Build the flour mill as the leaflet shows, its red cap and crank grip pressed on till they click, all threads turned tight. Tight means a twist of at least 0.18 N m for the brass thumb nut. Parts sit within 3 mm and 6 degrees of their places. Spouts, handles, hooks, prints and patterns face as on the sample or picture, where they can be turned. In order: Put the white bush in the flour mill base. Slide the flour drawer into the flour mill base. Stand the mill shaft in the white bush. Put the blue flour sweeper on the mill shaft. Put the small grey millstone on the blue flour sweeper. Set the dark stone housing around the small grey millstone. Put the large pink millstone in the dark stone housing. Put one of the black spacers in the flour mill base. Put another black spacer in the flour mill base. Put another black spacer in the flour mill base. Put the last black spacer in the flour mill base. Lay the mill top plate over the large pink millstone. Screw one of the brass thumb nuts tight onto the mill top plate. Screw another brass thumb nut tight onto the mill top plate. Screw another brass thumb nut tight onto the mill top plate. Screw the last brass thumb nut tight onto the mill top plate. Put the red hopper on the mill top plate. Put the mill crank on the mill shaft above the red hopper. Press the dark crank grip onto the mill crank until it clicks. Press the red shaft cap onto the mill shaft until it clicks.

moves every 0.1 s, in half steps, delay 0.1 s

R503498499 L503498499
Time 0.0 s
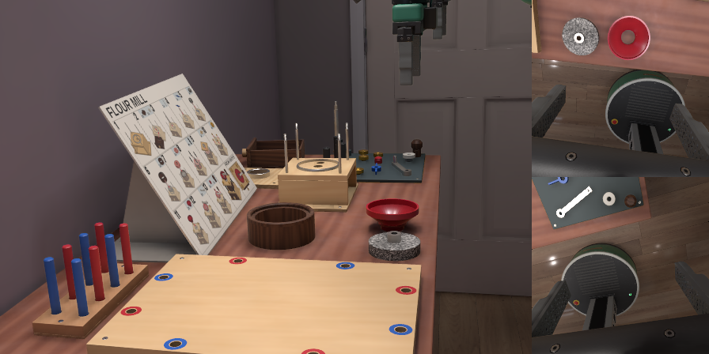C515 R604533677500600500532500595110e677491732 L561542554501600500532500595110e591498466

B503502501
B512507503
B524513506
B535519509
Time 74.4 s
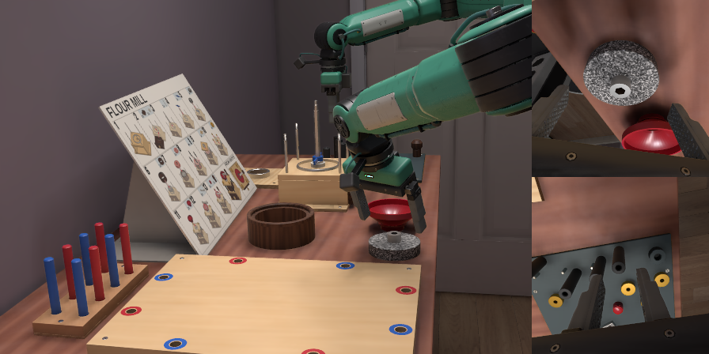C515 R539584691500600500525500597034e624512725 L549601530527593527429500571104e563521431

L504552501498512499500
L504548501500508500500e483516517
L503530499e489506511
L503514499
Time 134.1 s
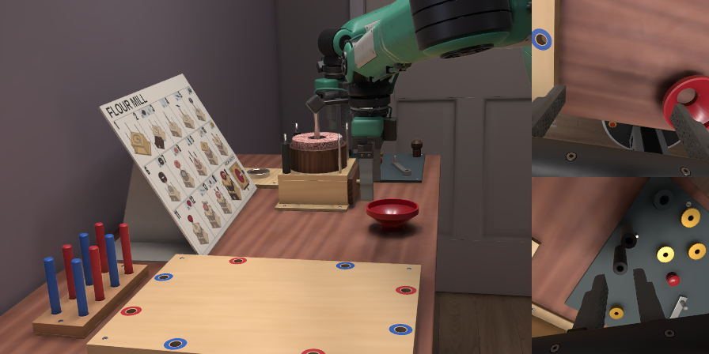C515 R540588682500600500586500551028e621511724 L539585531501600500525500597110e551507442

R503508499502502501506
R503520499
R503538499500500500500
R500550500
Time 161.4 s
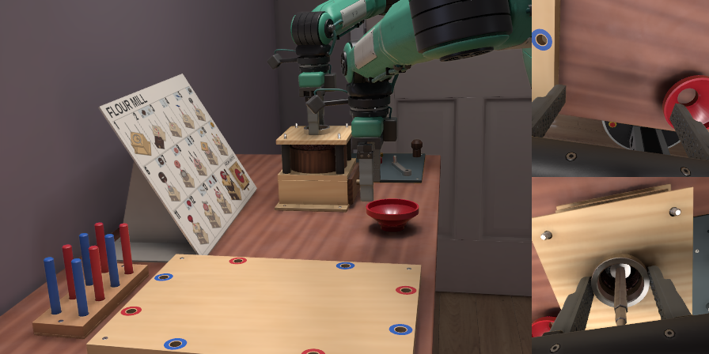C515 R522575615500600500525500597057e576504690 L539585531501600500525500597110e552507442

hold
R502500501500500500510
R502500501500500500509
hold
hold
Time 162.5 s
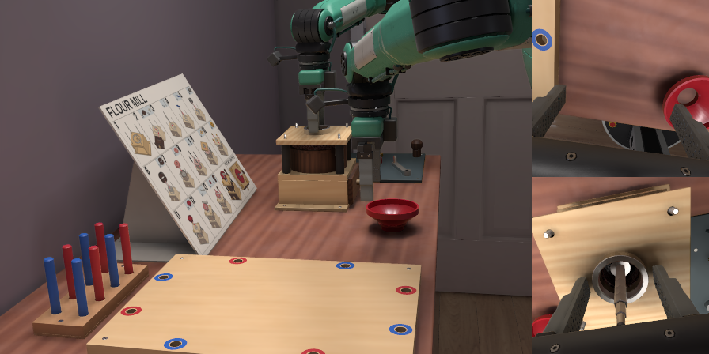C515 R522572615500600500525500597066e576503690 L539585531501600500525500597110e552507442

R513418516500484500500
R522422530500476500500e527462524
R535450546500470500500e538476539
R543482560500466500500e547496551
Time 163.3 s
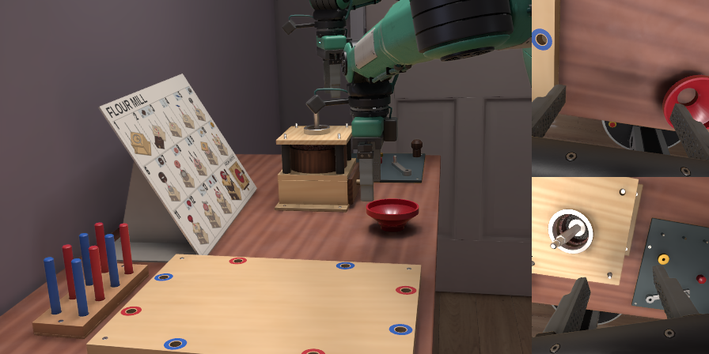C515 R533559632499600500488500599066e591498705 L539585531501600500525500597110e552507442

R546578559500466500500
R544584556500470500500e550536537
R538588551500472500500
R534592546500472500500
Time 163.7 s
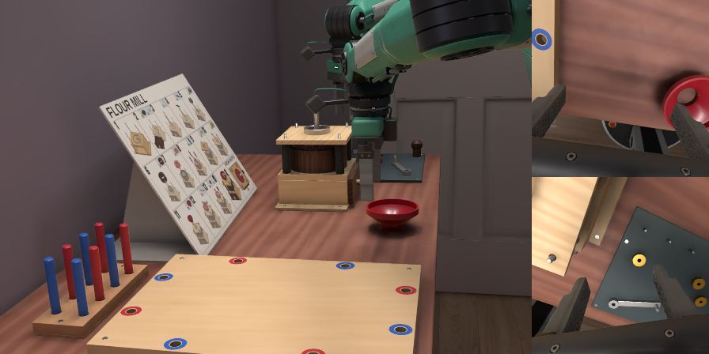C515 R543576645499600500464500593066e603507715 L539585531501600500525500597110e552507442

R527586534500474500500
R520574525500480500500
R512554513502486501500
R506534507502492501500
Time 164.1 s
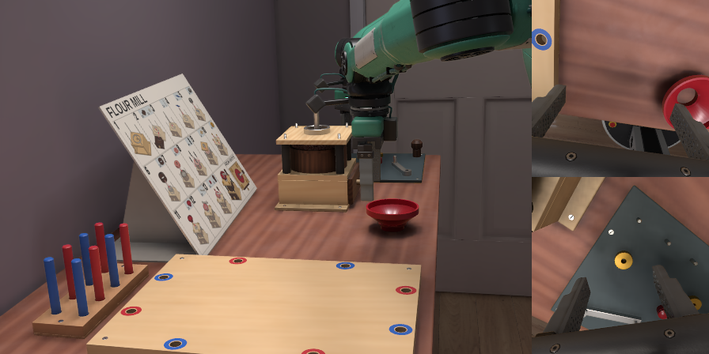C515 R548594653500600500447500585066e610515719 L539585531501600500525500597110e552507442

R502514501
hold
hold
R503508499500500500474
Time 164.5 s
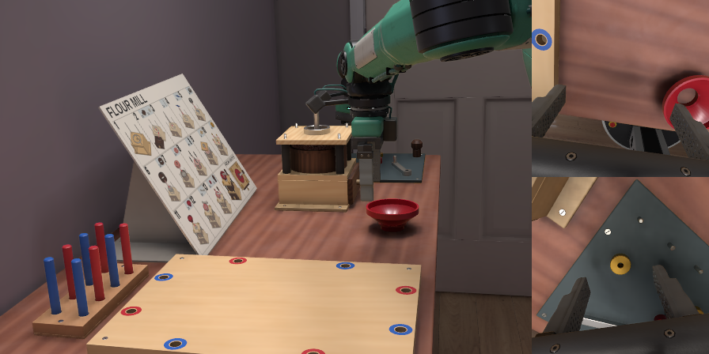C515 R549599654499600500444499583066e610517719 L539585531501600500525500597110e552507442

R502520501
R502538501
R502548501e490516494
R502542501
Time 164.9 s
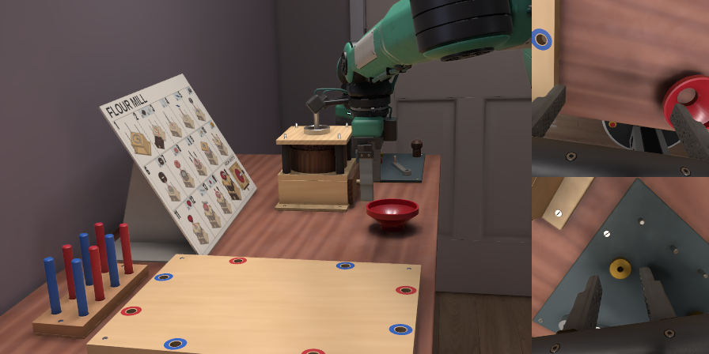C515 R549603654500600500444499583040e609519719 L539585531501600500525500597110e552507442

R501526498
R503512499
hold
hold
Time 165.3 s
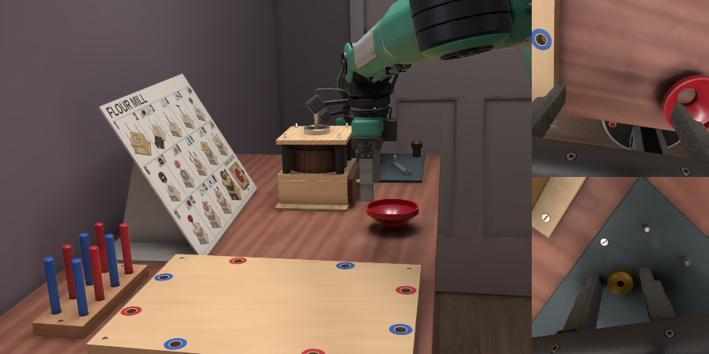C515 R549610654500600500444499583040e608521718 L539585531501600500525500597110e551507442

hold
R500498500500500500460
hold
hold
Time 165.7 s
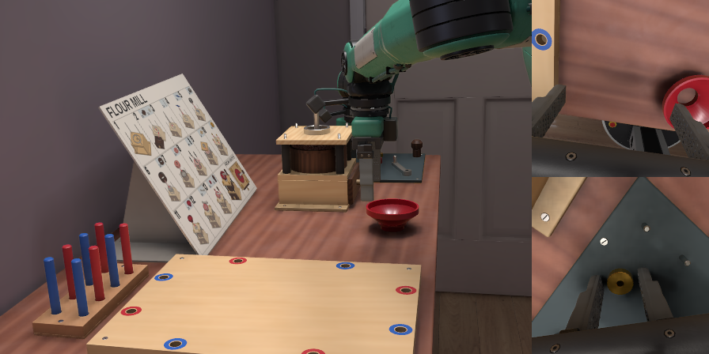C515 R549610654500600500444499583026e608521718 L539585531501600500525500597110e552507442

hold
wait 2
R503490499
R503476499
R502454501
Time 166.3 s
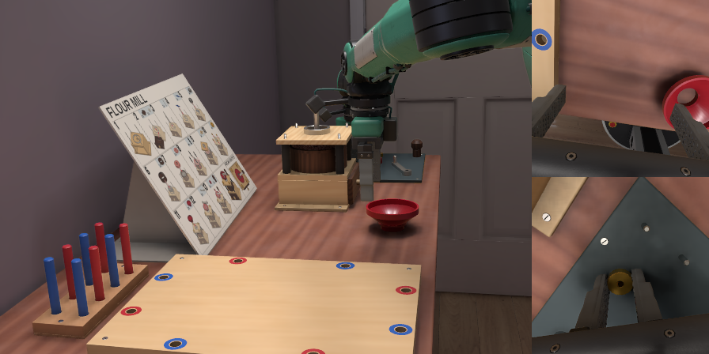C515 R549609654500600500444499583024e608521718 L539585531501600500525500597110e552507442

R500434500
R493414497
R485406494
R469406486e478458489 Le499500502
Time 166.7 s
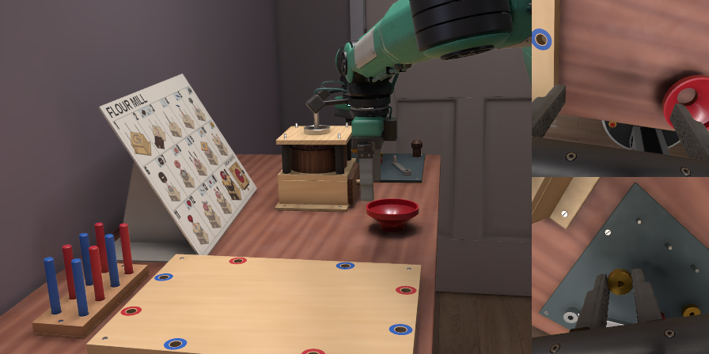C515 R548594654499600500444499583024e610516719 L540585531501600500525500597110e552507442

R453414477e463458479
R439420469
R433432463
R430444453
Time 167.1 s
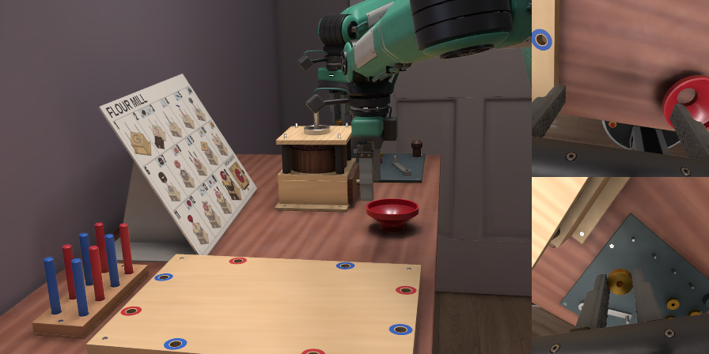C515 R537577649500600500444500583024e603507715 L539585531501600500525500597110e552507442

R429450446
R430460438
R432468432
R438476424e432486428
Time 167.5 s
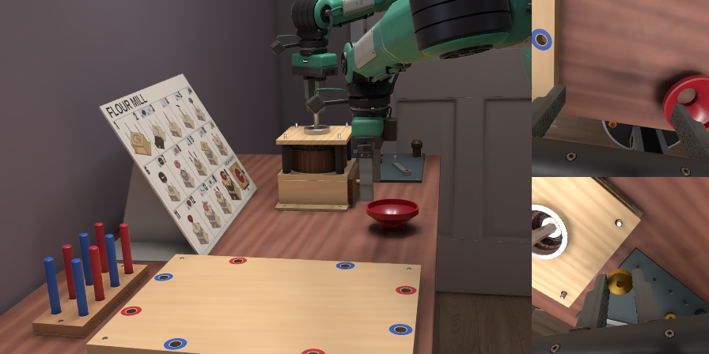C515 R521567637500600500444500583024e589503704 L539585531501600500525500597110e552507442

R444484420
R450492414
R458500410
R468506418
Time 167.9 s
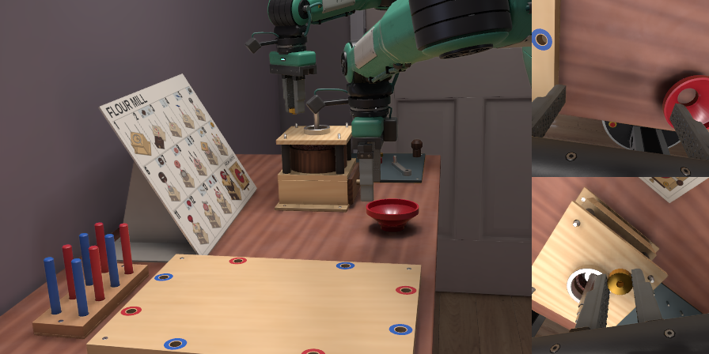C515 R509565619500600501444500583024e575501688 L539585531501600500525500597110e551506442

R476510435
R486510454
R494508472
hold
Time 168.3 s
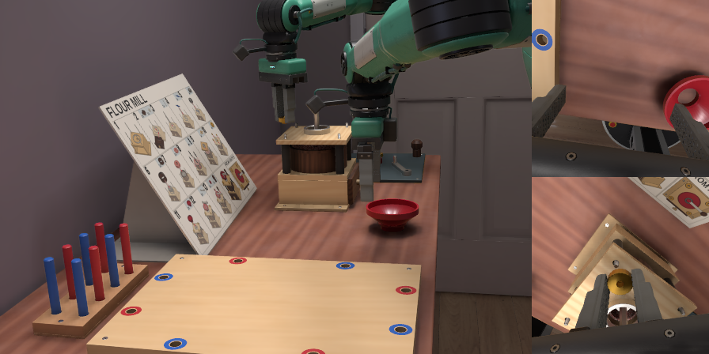C515 R504567606500600501444500583024e567503675 L539585531501600500525500597110e552506442

hold
hold
hold
hold
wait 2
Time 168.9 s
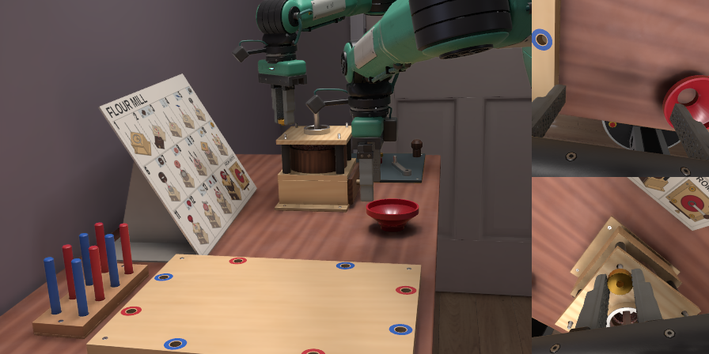C515 R504567605500600500444500583024e566504674 L539585531501600500525500597110e552506442

R503508503
R503520503
R504526501
R504524501
R502518501
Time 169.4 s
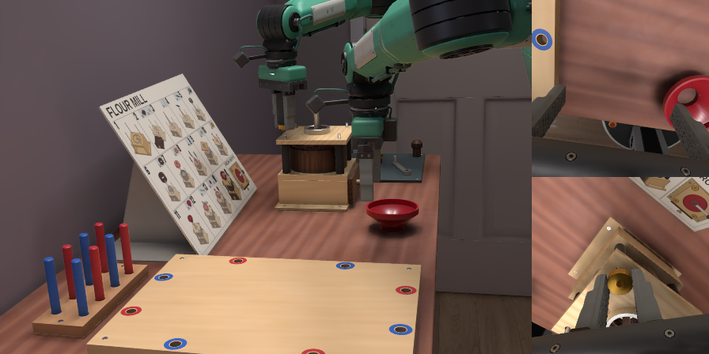C515 R504571605500600500444500583024e566506674 L539585531501600500525500597110e552506442

R502512501
R504506501
hold
hold
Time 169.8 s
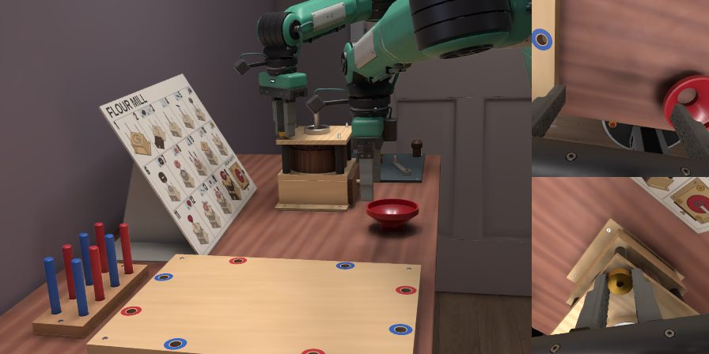C515 R504574605500600500444500583024e566507674 L539585531501600500525500597110e552506442

R503502503500528500500
R503502503500558500500e498492495
R503502503500586500500
R503502503500604500500
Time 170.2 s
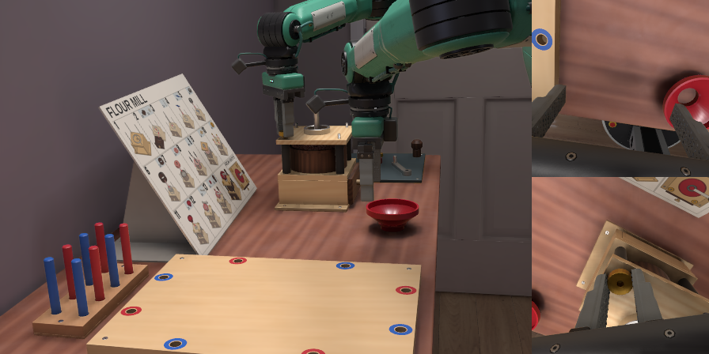C515 R504574605500600500469500595024e566506674 L539585531501600500525500597110e552506442

R503502503500612500500
R503502503500616500500
R503502503502616501500
R503502503500616500500
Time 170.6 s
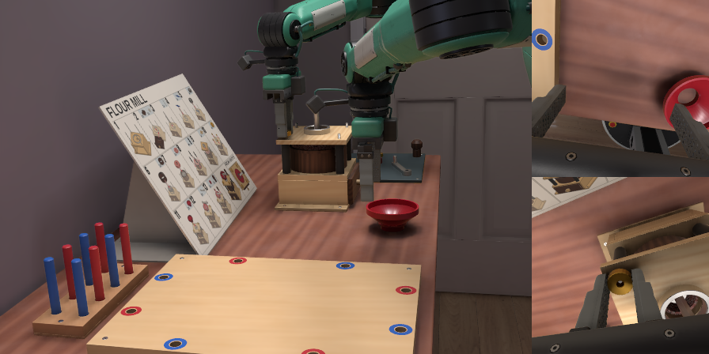C515 R504574605499600500547501588024e566505674 L539585531501600500525500597110e551506442

R503502503500614500500
R503502503501614498500e495490490
R503502503500616500500
R503502503500614500500
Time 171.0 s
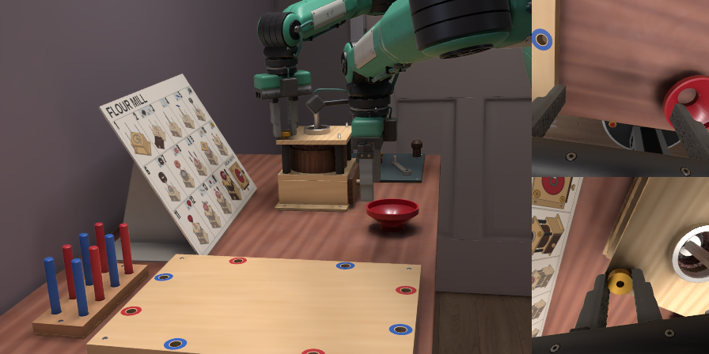C515 R504574605499600500597501525024e566503674 L539585531501600500525500597110e551506442

R503502503501614498500
R503502503501616498500
R505502504501616498500
R505502504501614498500e497486490
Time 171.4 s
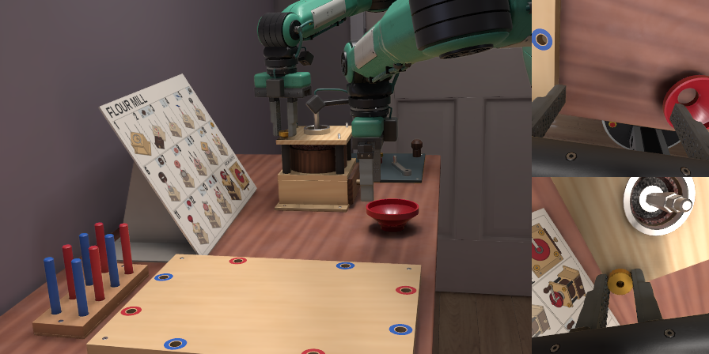C515 R504574605499600500584501445024e566501673 L539585531501600500525500597110e551506442

R505502504501616498500
R505502504501616498500
R505502504501614498500
R505502504500614500500
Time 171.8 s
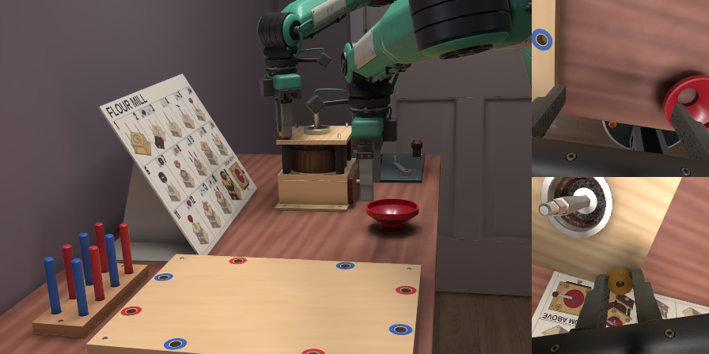C515 R504574605499600500515500401024e566498672 L539585531501600500525500597110e551506442

R505502504500614500500
R505502504499614497500
R505502504498614499500e496486488
R503502503500616500500
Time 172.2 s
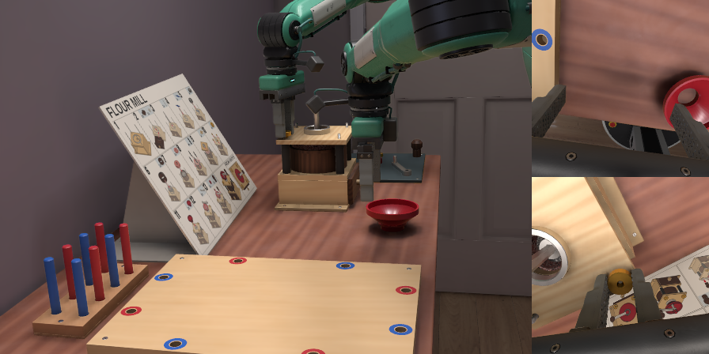C515 R504574605499600500438500421024e566496671 L539585531501600500525500597110e551506442

R503502503500616500500
R503502503500614500500
R503502503500614500500
R503502503500610500500
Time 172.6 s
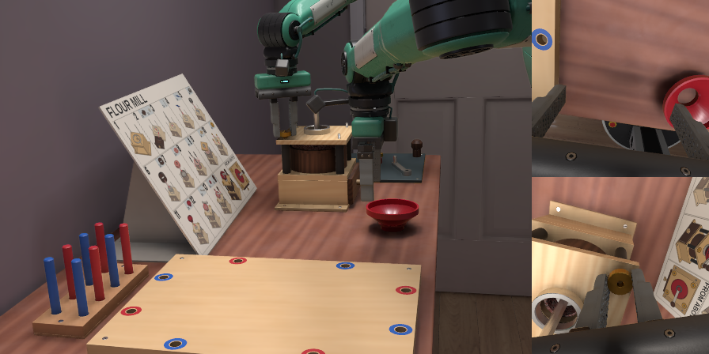C515 R504574605499600500400499493024e566491670 L539585531501600500525500597110e551506442

R503502503500592500500
R503502503500566500500
R503502503500536500500
hold
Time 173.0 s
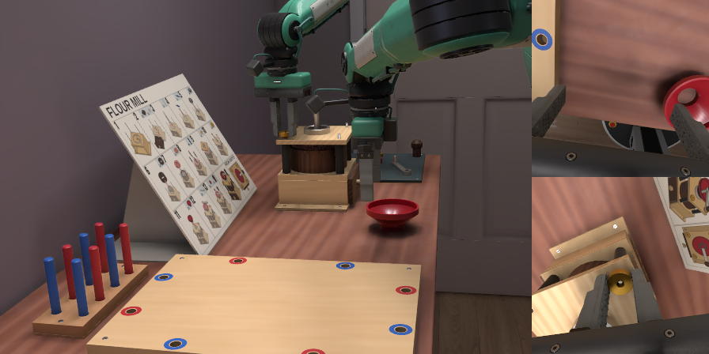C515 R504574605499600500413499549024e567488668 L539585531501600500525500597110e551506442

hold
R502498501
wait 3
R503500503500474500510
R503502503500442500508
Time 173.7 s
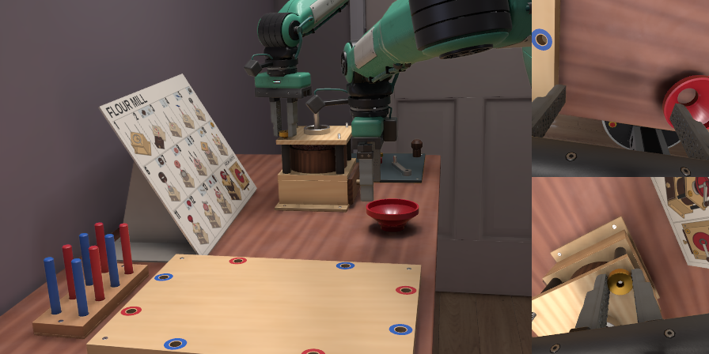C515 R504574605499600500414499551024e567488668 L539585531501600500525500597110e551506442

R503502503500414500500
R502498501500398500500
R504498501500388500500
R504498501500388500500
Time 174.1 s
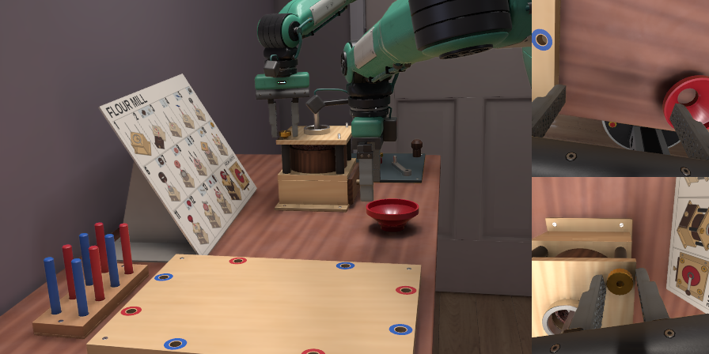C515 R504574605500600500400500496032e566492670 L539585531501600500525500597110e552506442

R504498501500386500500
R502498501500388500500
R502498501499386502500e497514501
R502498501499386502500
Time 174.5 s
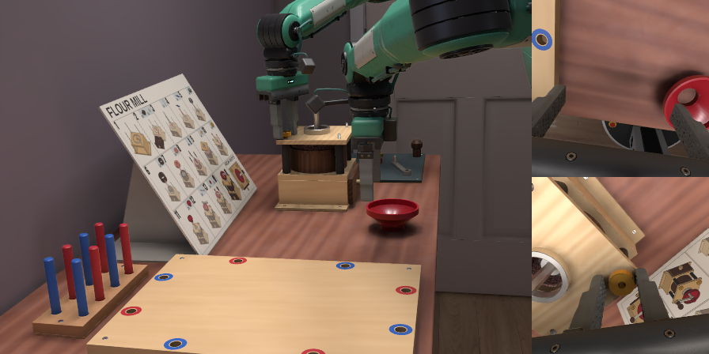C515 R504574605500600500435500424032e566496671 L539585531501600500525500597110e552506442

R504498501500386500500
R504500501500386500500
R501498503500388500500
R501498503500386500500
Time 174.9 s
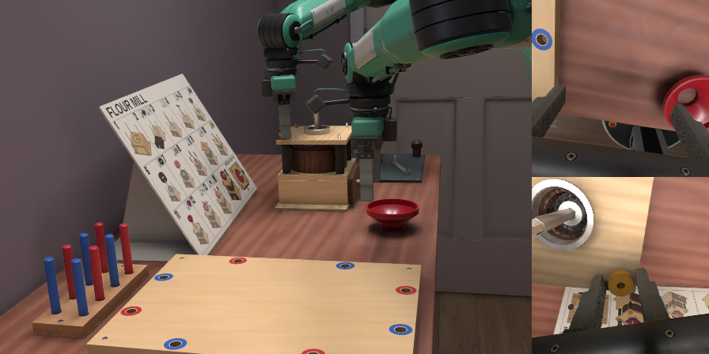C515 R504574605500600500512500401032e566499672 L539585531501600500525500597110e552507442

R504498501498388499500e496514499
R504500500498388499500
R502498501499388502500
R502498501499388502500
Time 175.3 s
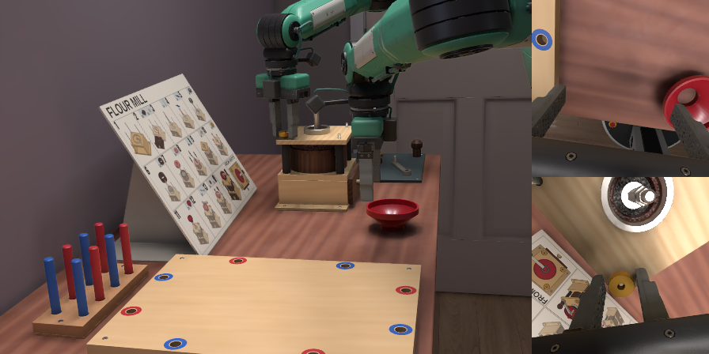C515 R504574605500600500582500442032e566501673 L539585531501600500525500597110e552506442

R504498501500388500500
R504498501500386500500e497508497
R502498501500386500500
R502498501500388500500
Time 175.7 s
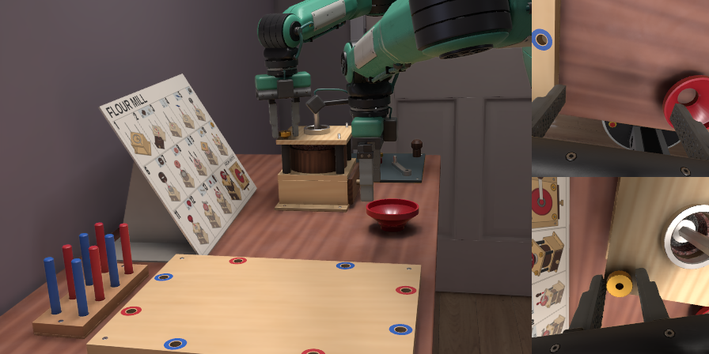C515 R504574605500600500598500521032e566503674 L539585531501600500525500597110e552506442

R502498501500388500500
R503498503500388500500
R503498503500386500500
R504500501500386500500e500506500
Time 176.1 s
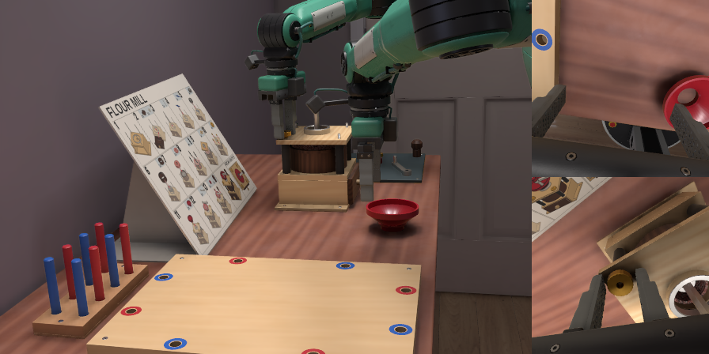C515 R504574605499600500551500586032e566505674 L539585531501600500525500597110e552506442

R502498501500386500500
R502498501500390500500
R502498501500406500500
R504498501500430500500
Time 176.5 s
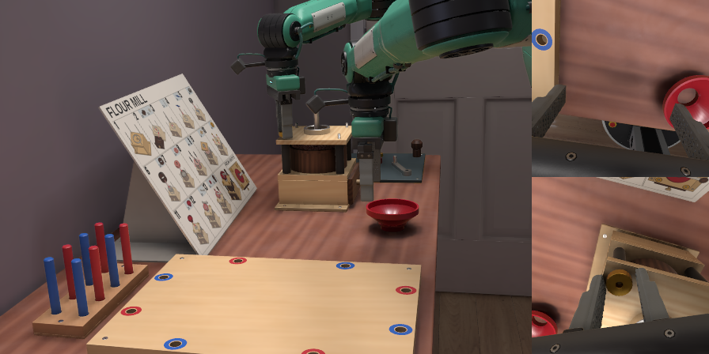C515 R504574605500600500471499596032e566507674 L539585531501600500525500597110e551506442

R504498501500452500500
R504498501500466500500
R501498503500482500500
hold
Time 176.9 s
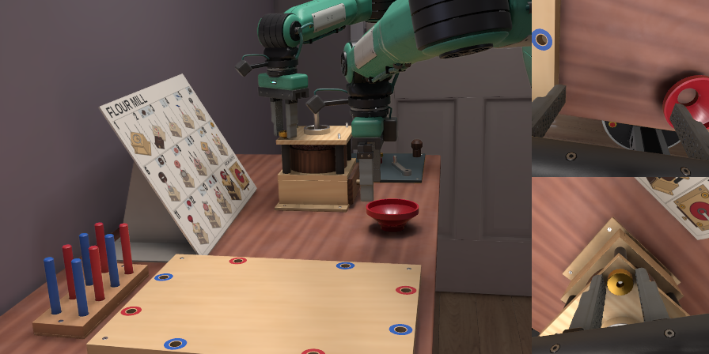C515 R504574605500600500435499576032e566508674 L539585531501600500525500597110e551506442

hold
hold
R504498501500528500468
R504498501500560500500
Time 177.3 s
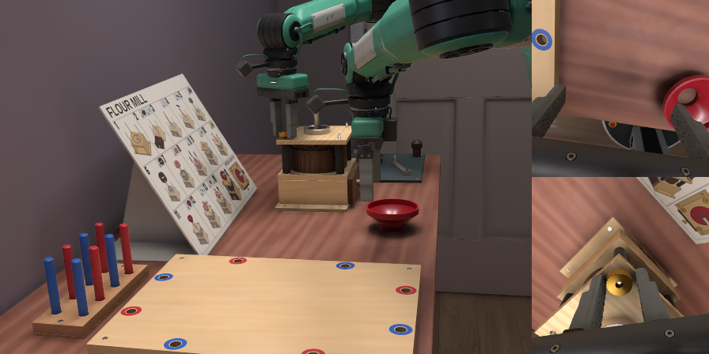C515 R504574605500600500435499576032e566508674 L539585531501600500525500597110e551506442

R501498503500586500500e498494495
R501498503500604500500
R501498503500612500500
R501498503500614500500
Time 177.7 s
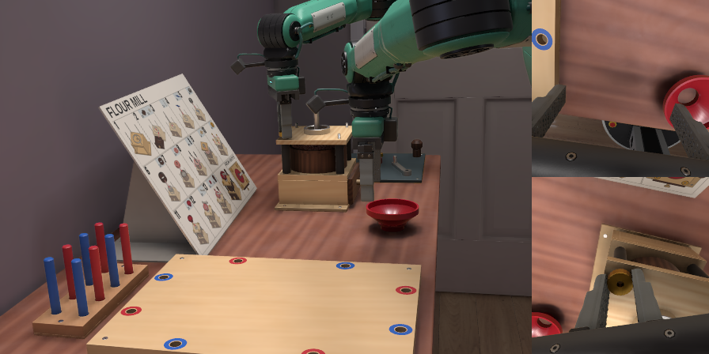C515 R504574605500600500495500600025e566507674 L540585531501600500525500597110e552506442

R501498503500614500500
R501498503502614501500e500490496
R500498504502614501500
R502498505502614501500
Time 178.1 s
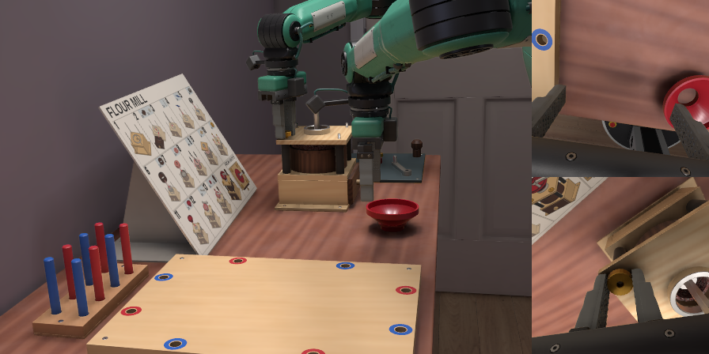C515 R504574605500600500570500572025e566505674 L539585531501600500525500597110e551506442

R502498505502614501500
R502498505500614500500e497488492
R502498505500614500500
R502498505501614498500
